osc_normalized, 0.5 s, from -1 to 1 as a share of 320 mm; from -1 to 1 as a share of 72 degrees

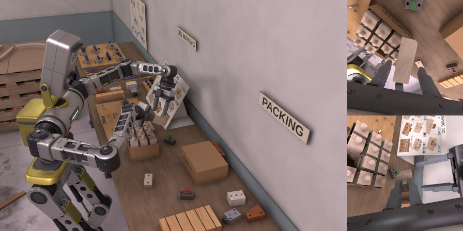R 424 149 253, 27 75 -60, 38 49 78, 15. L 469 209 255, -22 -29 -93, 80 -60 0, 58. Base. Camera 670 -1253 1136, -7 85 -53, 100 9 0

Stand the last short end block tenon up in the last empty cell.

[-0.145, 0.042, 0.040, -0.191, 0.298, -0.147, 1.00, 0.008, 0.011, 0.036, 0.000, 0.000, 0.000, -0.05, 0.000, 0.000, 0.000]
